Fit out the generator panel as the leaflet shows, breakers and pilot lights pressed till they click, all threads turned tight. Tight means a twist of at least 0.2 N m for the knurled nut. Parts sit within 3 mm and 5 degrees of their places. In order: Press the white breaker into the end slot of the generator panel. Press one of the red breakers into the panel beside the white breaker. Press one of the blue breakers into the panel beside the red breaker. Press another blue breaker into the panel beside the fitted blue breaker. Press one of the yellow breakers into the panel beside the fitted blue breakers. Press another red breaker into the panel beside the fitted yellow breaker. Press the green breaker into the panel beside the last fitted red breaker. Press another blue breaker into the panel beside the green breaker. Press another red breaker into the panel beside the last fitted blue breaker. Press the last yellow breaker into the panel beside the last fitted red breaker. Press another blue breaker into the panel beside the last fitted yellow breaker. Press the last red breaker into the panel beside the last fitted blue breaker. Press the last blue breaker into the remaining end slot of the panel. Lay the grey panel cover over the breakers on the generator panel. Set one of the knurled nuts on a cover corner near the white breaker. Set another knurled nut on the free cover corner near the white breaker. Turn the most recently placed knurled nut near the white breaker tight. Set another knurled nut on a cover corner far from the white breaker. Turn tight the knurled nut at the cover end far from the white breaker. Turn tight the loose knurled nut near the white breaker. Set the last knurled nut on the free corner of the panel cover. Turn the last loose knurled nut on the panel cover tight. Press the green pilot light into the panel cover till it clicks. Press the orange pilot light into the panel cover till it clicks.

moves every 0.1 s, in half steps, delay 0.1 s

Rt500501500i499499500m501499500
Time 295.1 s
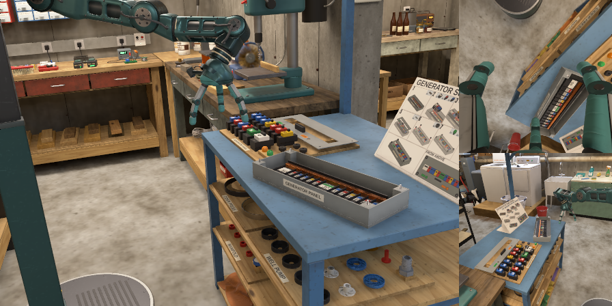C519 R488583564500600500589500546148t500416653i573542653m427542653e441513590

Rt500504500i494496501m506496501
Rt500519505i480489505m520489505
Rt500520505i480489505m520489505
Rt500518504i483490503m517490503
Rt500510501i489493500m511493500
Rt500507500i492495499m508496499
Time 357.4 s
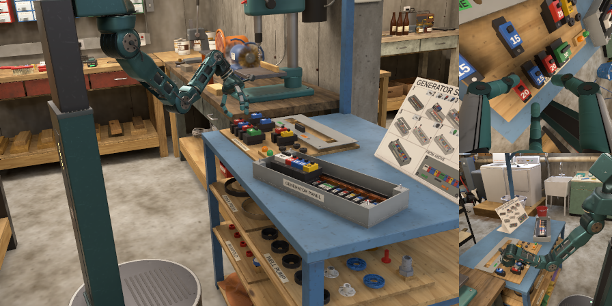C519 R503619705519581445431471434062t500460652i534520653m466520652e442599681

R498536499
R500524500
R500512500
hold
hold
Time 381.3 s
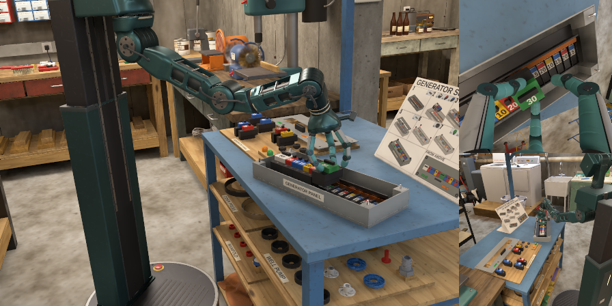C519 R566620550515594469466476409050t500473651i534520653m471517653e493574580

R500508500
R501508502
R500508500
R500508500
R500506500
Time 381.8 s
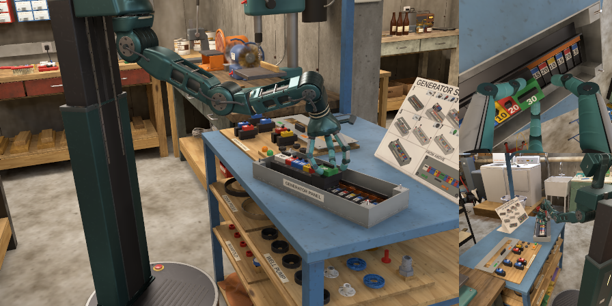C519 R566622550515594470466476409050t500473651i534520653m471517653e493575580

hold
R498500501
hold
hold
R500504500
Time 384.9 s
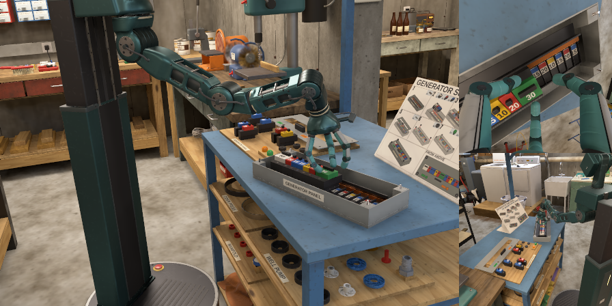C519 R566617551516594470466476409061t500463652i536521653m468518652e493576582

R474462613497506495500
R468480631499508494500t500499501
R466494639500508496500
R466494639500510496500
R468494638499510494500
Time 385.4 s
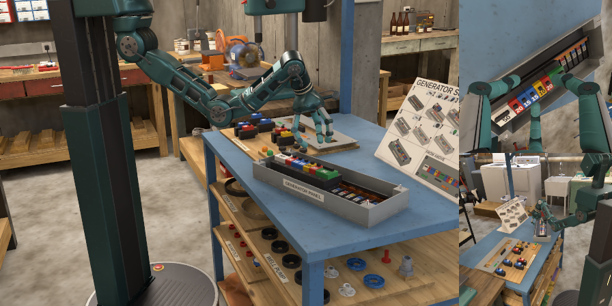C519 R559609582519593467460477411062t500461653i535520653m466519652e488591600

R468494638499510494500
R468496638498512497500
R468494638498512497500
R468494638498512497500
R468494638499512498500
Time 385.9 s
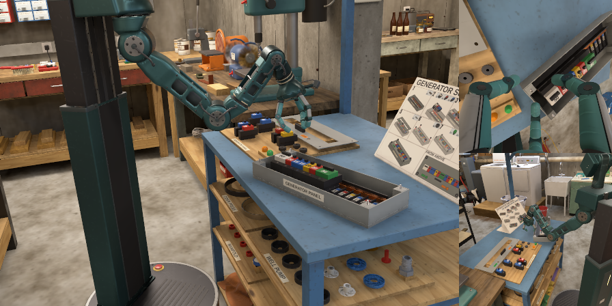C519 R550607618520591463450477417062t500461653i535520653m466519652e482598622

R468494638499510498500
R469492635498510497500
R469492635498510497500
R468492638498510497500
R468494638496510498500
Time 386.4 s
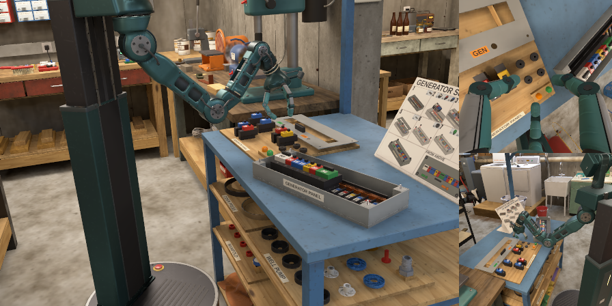C519 R542606653518590460441477423062t500461653i535520653m466519652e478595643

R468494638496510498500
R470492637498508497500
R469494632499508498500
R473502618499506498500
R476510598499504498500
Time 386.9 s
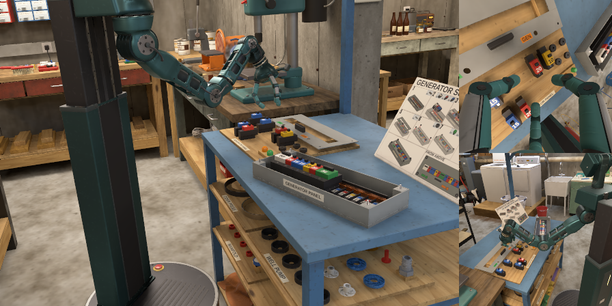C519 R534604689516588455434476429062t500461653i535520653m466519652e473584664

R485520566
R492526536500502500500
R497520514
hold
hold
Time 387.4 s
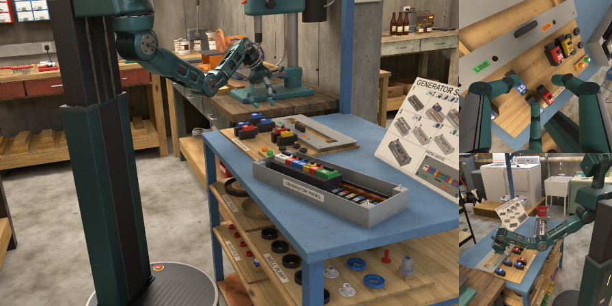C519 R531609701515587454432475431062t500461653i535520653m466519652e471581669

R500500500
hold
R500508500e500510500
R500522500e500524500
R500532500e500534500
R500528500e500530500
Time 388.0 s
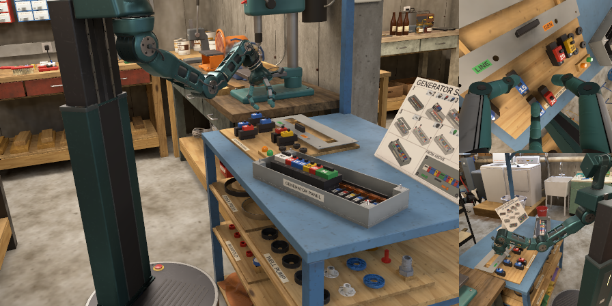C519 R531612701515588454433475430062t500461653i535520653m466519652e471585669

R500514500
hold
hold
hold
hold
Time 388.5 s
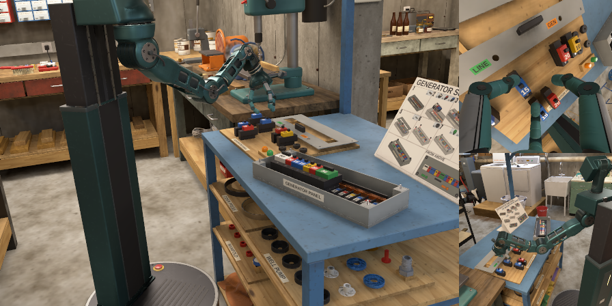C519 R531615701516587454433475430062t500461653i535520653m466519652e471587669

R501514497500498500500
R501526497
R501538497
R499542498
R499536498
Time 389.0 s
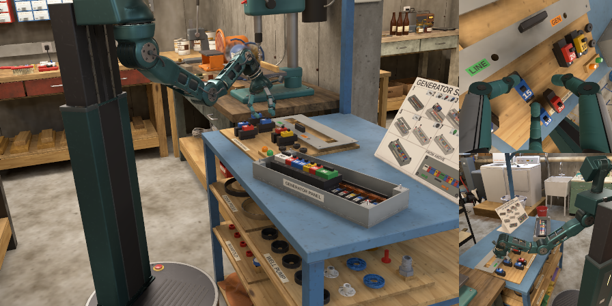C519 R531622701516587454433475430062t500461653i535520653m466519652e470590667

R500524500
R500512500
hold
hold
Rt500511500m508495500
Rt500519499
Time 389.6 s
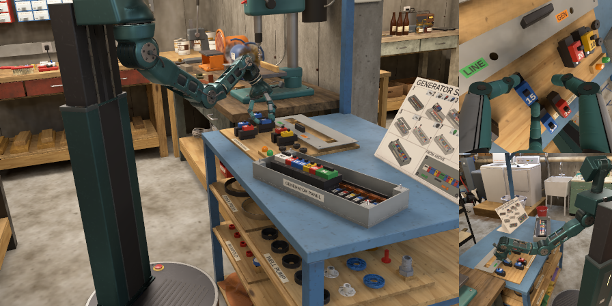C519 R531625701516587454433475430061t500462653i535520653m467519653e470591667

Rt500513499
Rm505497500
Rt500504498m510494498
Rt500503497m514492497
Rt500502496m516491495
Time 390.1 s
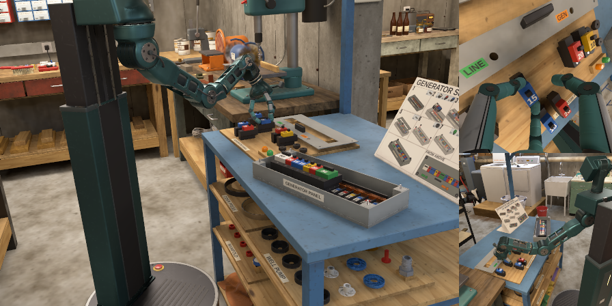C519 R531625701516588454433475430052t500471653i535520653m471517654e470591667

Rt500504495m517490493
Rt500507495m516491493
hold
hold
hold
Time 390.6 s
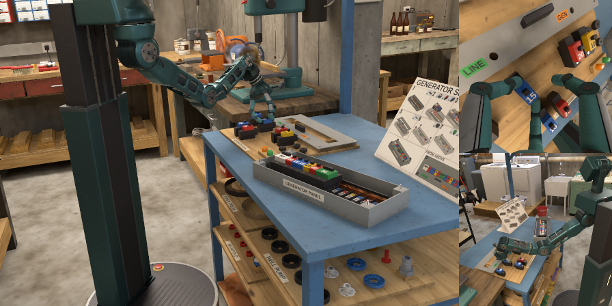C519 R531625701516587454433475430051t500466651i535520653m476514652e470591667

R500474500502500499500
R500442500
R500404500502500496500
R500384493504500495500
R508392460504498495500
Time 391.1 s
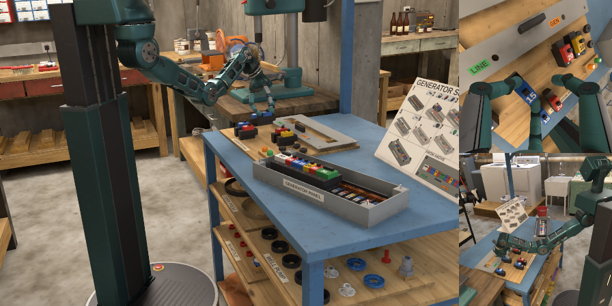C519 R531611701518588456433478429051t500466651i535520653m477514652e472586669

R518418420503498493500
R529456388501496494500
R534484370500496493500
R535498363500494493500
R533500364500494493500
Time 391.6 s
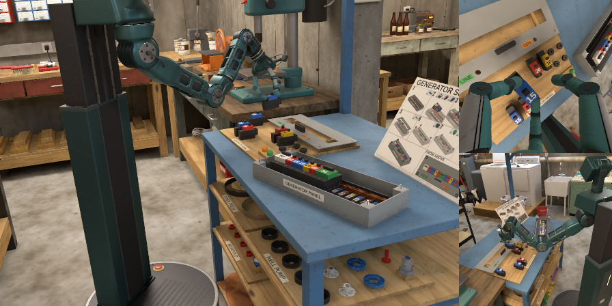C519 R537597676525588459434484426051t500466651i535520653m477514652e478593656

R533500364497494492500
R533500364496494493500
R534500366495492492500
R532500367495492492500
R532500367494494494500
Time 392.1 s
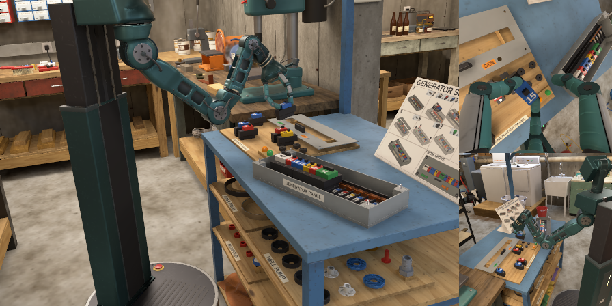C519 R546597641534585459439487422051t500466651i535520653m477514652e482601635

R534500366493494497500
R534500366493492500500
R534500366492492503500
R534498366493492504500
R534498366494492506500
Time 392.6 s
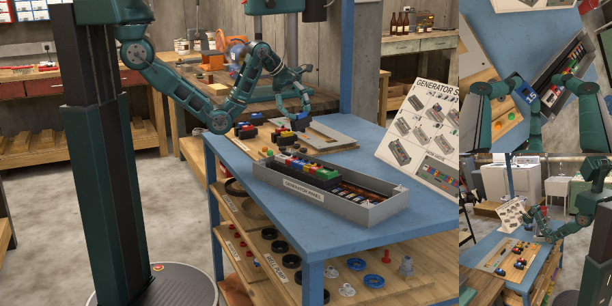C519 R555597606538582457444483419051t500466651i535520653m477514652e487600613

R534498366497492507500
R534498366498492508500
R534498366498494508500
R534498366498494508500
R534498366500494507500
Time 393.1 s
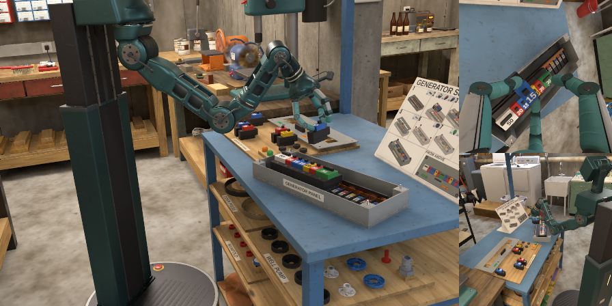C519 R564597571534584457451477416051t500466651i535520653m477514652e492590592

R533504368503494508500
R531526379503494508500
R526550399501496506500
R515574441500498504500
R504584481500500504500
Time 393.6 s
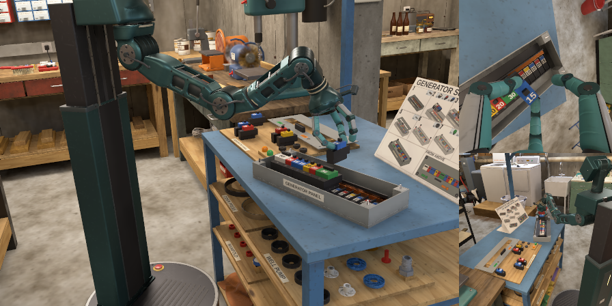C519 R572604540530587460456475413051t500466651i535520653m477514652e493576576

R502574503
R501550506
R499524503
hold
R500500500
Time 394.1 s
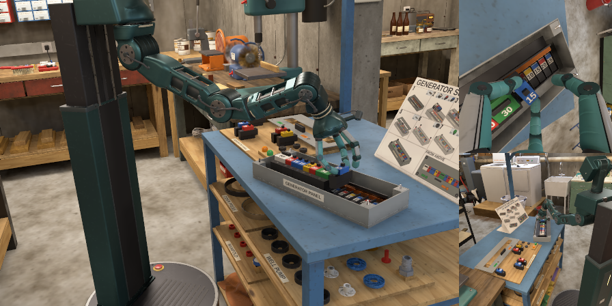C519 R572618539528587460457475413051t500466651i535520653m477514652e492580577

hold
hold
hold
hold
R491500508505508497500
R482502513508518497500
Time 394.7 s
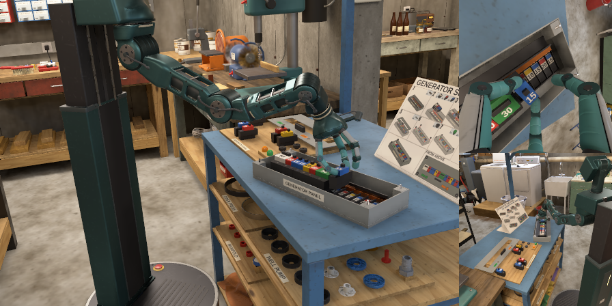C519 R572618539528587460456475414051t500466651i535520653m477514652e491581577

R486506511
R496508505502506499500
R500510500
R499510498
R499508498
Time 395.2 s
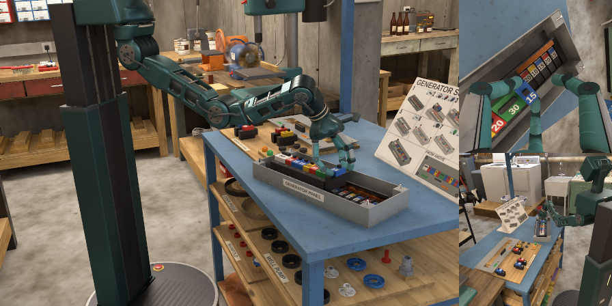C519 R570620541527588461449479417051t500466651i535520653m477514652e490584579

R498508501
R499508503
R501508502
hold
R500502500
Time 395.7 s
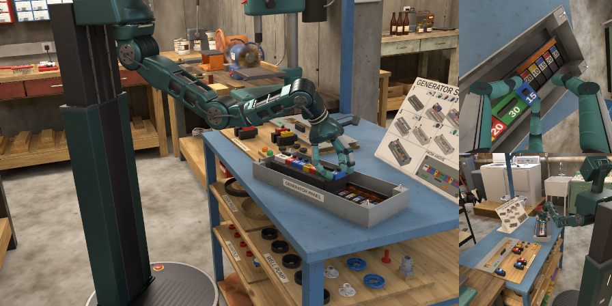C519 R570622541526588461449479417051t500466651i535520653m477514652e489585579

hold
hold
R500506500
R501514502
R501520502
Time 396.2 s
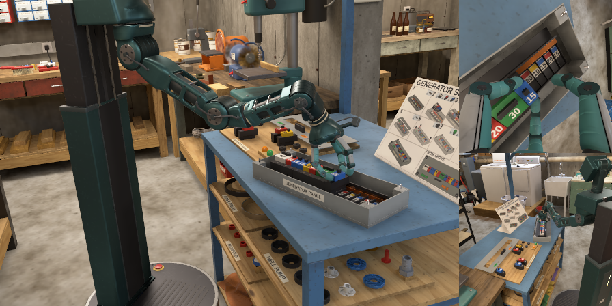C519 R570623541527588461449479417051t500466651i535520653m477513652e489585579

R499526503m497502501
R499532503m495503502
R499536503m494504502
R498524501m494504504
R498512501m495503504
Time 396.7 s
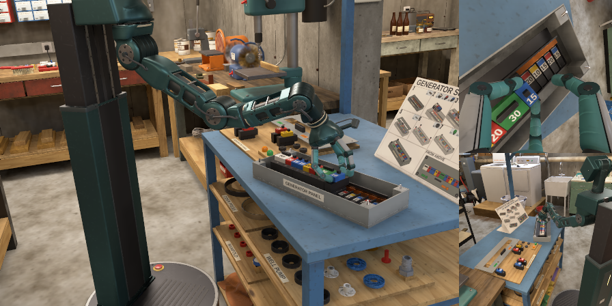C519 R570624541528588460449478417051t500467650i535520653m475514651e489585579

R498504501m497502504
R498496501
R498496501
Rm501499499
Rt500506499m503498497
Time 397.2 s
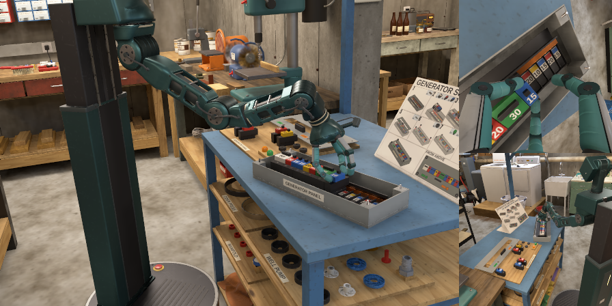C519 R570623541526588461449478417052t500468650i535520653m473516653e490585579

R497500499t500506500
Rt500505500
Rt500501499m501499500
Rt500499499m500500501
Rt500499499i501501500m499501501
Rt500499499i502501500m498501500
Rt500498500i503502500m497501500
R498496501t500499500i501501500
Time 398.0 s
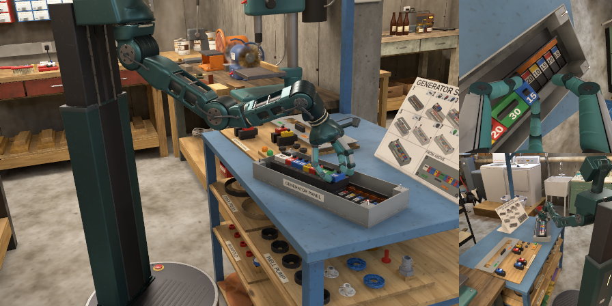C519 R570623541527588461449479417056t500465650i536521653m472516653e489585579

R500474500i499499500
R497452507i498499500
R485440540499502498500i498499500m499501500
R468446581498502497500t500499501m495503500
R454466611495504496500t500498502
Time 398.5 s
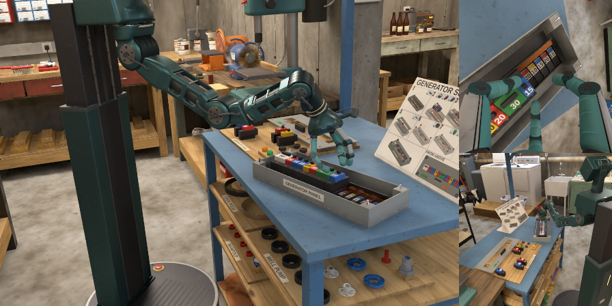C519 R568614546527588461448479417058t500464650i535520653m469518653e489589583

R448486624495504496500t500497502
R446498628497504495500t500498501m499500499
R446500628497506495500
R447502630497506495500
R447500630497506495500
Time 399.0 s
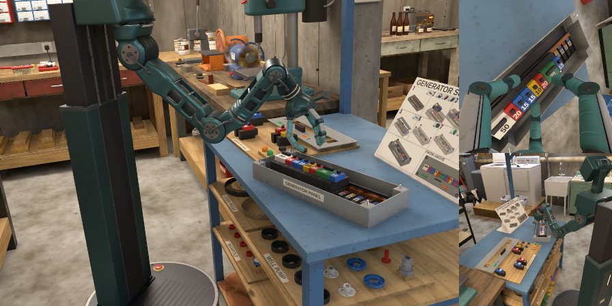C519 R554610578530585456444479420062t500461652i535520653m466520653e480605602

R447500630497508495500
R447500630499508494500
R446500628500506496500
R447500627500506496500
R447500627501508497500
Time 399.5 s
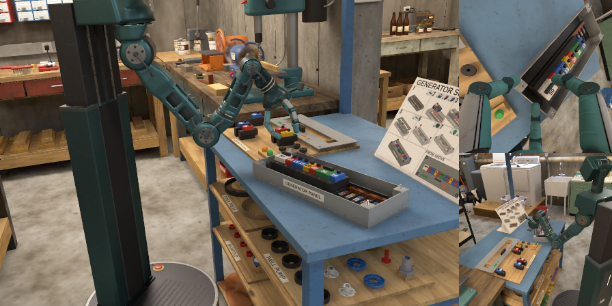C519 R540610612532582453439481424062t500461652i535520653m466520652e471612622

R447498627499508498500
R447498627500506500500
R447498627501506502500
R449498626501506502500
R448498624501504502500
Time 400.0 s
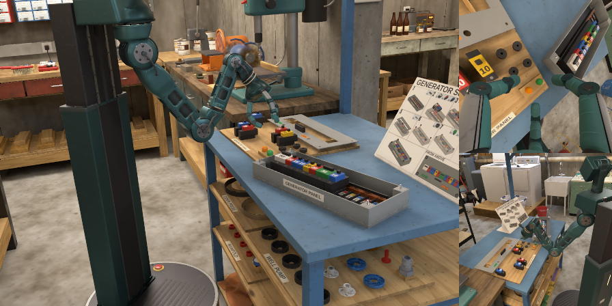C519 R526609645530582451433481428062t500461652i535520653m466520652e464612641

R448500624503504501500
R449502622501504502500
R456506607499504506500
R465514588495502510500
R478524556493502511500
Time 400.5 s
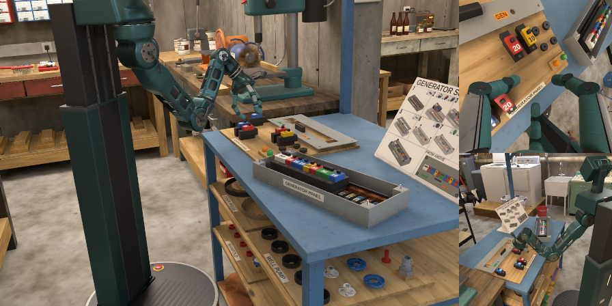C519 R514610675526582449431479430062t500461652i535520653m466520652e458606658

R489528531493500511500
R496518512495500508500
hold
hold
hold
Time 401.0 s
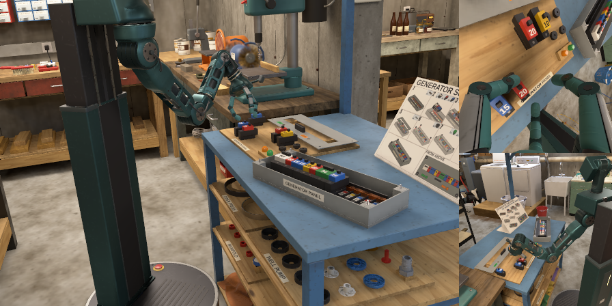C519 R511614681521581445433471432062t500461652i535520653m466520652e458605660

R502514499
R502526499
R499538498
R499542498500502500500
R500536500
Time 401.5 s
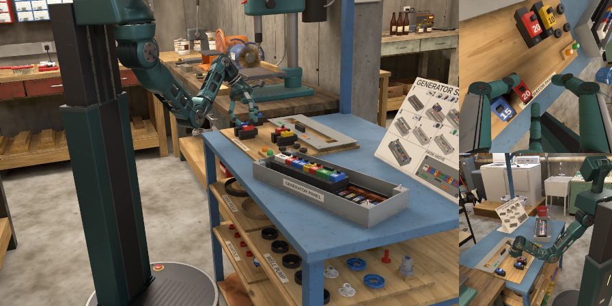C519 R511621681520581445432471432062t500461652i535520653m466520652e456608657

R500524500
R500512500
hold
hold
Rt500509500m509495500
hold
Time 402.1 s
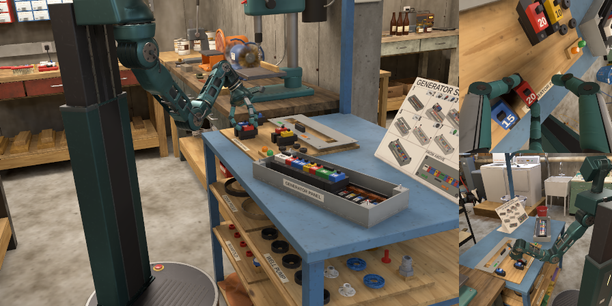C519 R511625681520581445432471433059t500464652i535520653m467519653e455609656

Rt500507500
Rt500505500m504498500
Rt500507499m506497499
Rt500509498m508495498
Rt500510497m511494497
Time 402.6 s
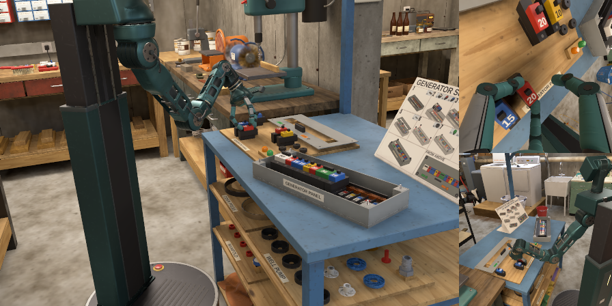C519 R511624681520581445432471433052t500470653i535520653m472516653e455609656

Rt500511497m513492496
Rt500511496m515491495
Rt500511495m517490494
hold
hold
R500472500502500499500
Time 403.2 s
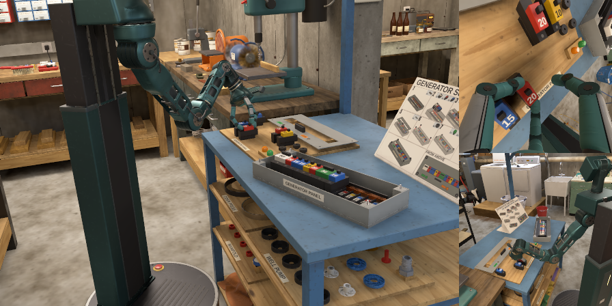C519 R511625681520581445432471433051t500470652i535520653m473515653e455609656

R499438498506500494500
R499398498516500481500
R499378491523500469500
R512386459521498466500
R531416422513498471500
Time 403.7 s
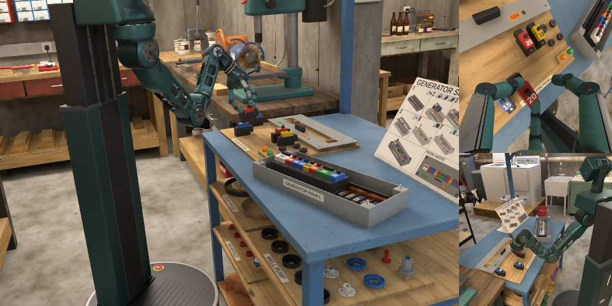C519 R512601679536583457430494429051t500470652i535520653m473515653e457605659

R548456388500498481500
R557486372491496489500
R558502367487496494500
R557502368486496497500
R557502368485494498500
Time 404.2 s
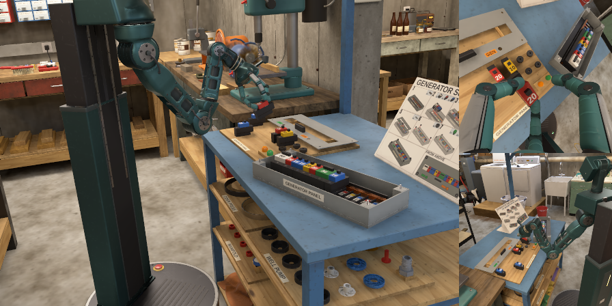C519 R527595647546576454432498427051t500470652i535520653m473515653e465610643

R558500367484494501500
R558500370486494504500
R559500369487494506500
R557502368488492507500
R557502368489492509500
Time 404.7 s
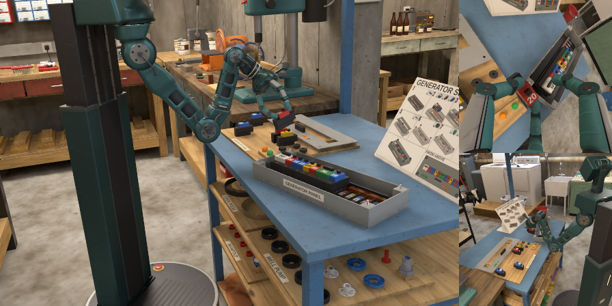C519 R542595612546572448437485424051t500470652i535520653m473515653e474610623

R557500368492492510500
R558500367495492510500
R558498367497492511500
R558498367497492511500
R557500368497492511500
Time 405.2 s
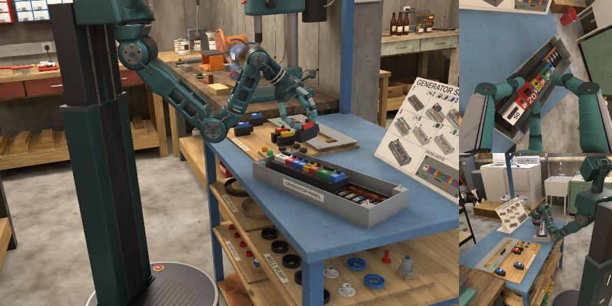C519 R557596577542574448444476421051t500470652i535520653m473515653e484601601

R558500370499492510500
R559498369502492511500
R559502371502492511500
R552518383503494508500
R545538399503496508500
